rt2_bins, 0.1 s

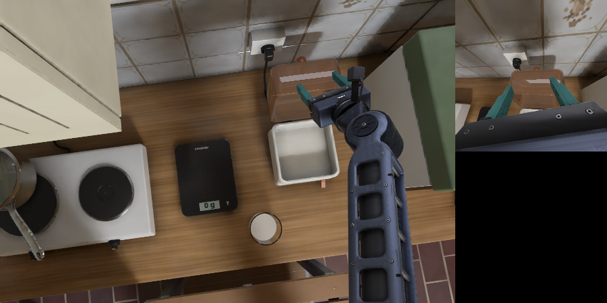R 213 767 346, -16 71 -69, 98 22 0, 74. Camera -19 532 1156, 1 14 -99, 99 -14 -1

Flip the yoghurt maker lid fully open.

0 128 118 131 131 128 128 0
